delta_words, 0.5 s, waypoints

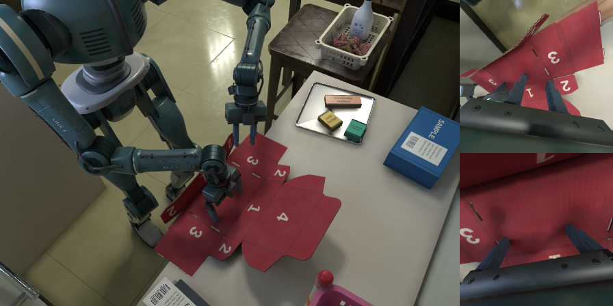R -47 998 530, 13 99 -9, 57 0 82, 109. L 8 899 686, -5 93 -37, 98 13 18, 38. Base. Camera 1734, -3 81 58, 100 4 0

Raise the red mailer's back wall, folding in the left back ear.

R left 4 down 12 away 2 ccw 1 tipleft 1 open 1 L right 82 down 2 away 1 ccw 13 tipleft 16 open 38 B500500500
